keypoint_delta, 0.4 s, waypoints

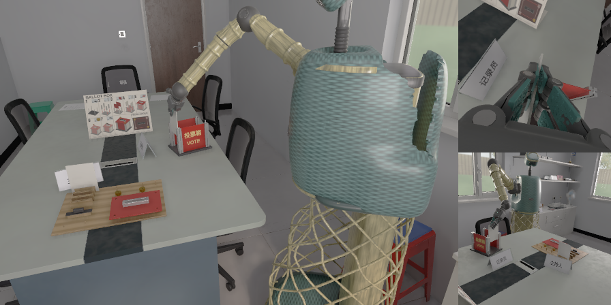R -347 534 1780, -37 67 64, 87 0 50, 2. Base. Camera 780, -1 41 91, 100 3 0

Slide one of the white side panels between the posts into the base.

R501561500502499503495499498 B500500500
